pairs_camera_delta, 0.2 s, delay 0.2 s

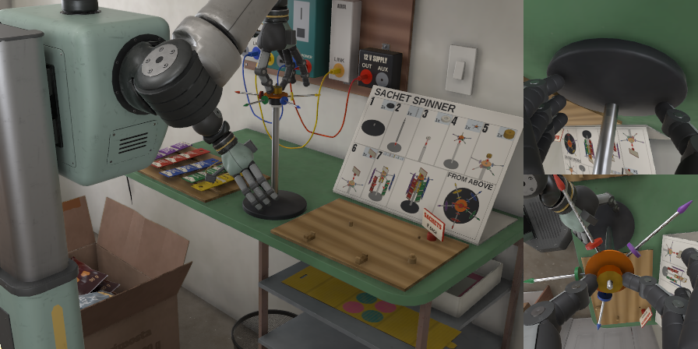R 34 -210 1527, 2 93 36, 73 -26 63, 22, tips 0 -22 145, 23 78 145, 0 18 146, -23 78 145. L 9 46 1627, 61 76 22, -1 -27 96, 95, tips 0 57 145, 23 -55 146, 0 -55 147, -23 -55 147. Base. Camera 682, 0 -93 -37

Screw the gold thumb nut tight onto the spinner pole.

R: position x=+0 y=+0 z=+1 rotation rx=-0.6 ry=-20.5 rz=-7.8 grip=+3 thumb thumb_x=+0 thumb_y=-2 thumb_z=+0 index index_x=+0 index_y=+1 index_z=+0 middle middle_x=+0 middle_y=+2 middle_z=+0 ring ring_x=+0 ring_y=+1 ring_z=+0 | L: position x=-3 y=+7 z=+2 rotation rx=-1.5 ry=-0.3 rz=+0.7 grip=-1 thumb thumb_x=+0 thumb_y=+0 thumb_z=+0 index index_x=+0 index_y=+0 index_z=+0 middle middle_x=+0 middle_y=+0 middle_z=+0 ring ring_x=+0 ring_y=+0 ring_z=+0 | base forward=+0 left=+0 turn_left=+0.0
